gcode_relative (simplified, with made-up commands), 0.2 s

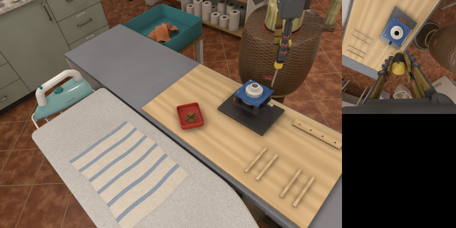R 505 29 288, -2 7 -100, -97 -25 1, 31. Camera 1192 33 747, -56 -35 -75, -41 90 -12

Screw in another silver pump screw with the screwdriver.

G91 G1 X-0.2 Y-0.1 Z-2.7 A0.1 B0.0 C2.5 S21.7
